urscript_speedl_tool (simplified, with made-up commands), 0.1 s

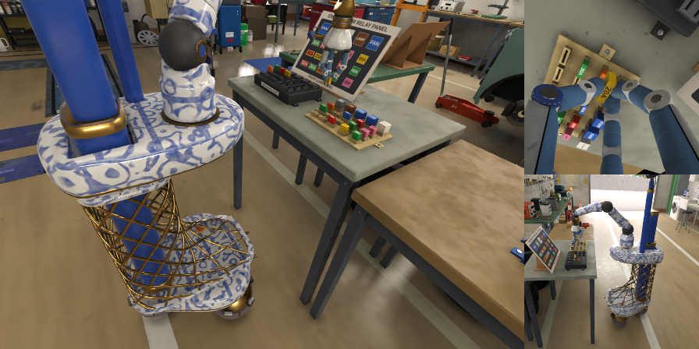R 253 277 894, 0 100 0, 85 0 52, 2, tips 0 -16 145, 5 3 146, -5 3 146. Base. Camera 1254, 4 63 77, 100 -7 0

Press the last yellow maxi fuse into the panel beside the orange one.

speedl(in_tool([0.220, -0.023, 0.005, 0.00, 0.00, 0.00]), a=5)
rq_move(199)
set_thumb([0.000, 0.000, 0.000])
set_index([0.000, 0.000, 0.000])
set_middle([0.000, 0.000, 0.000])
set_base([0.000, 0.000, 0.00])
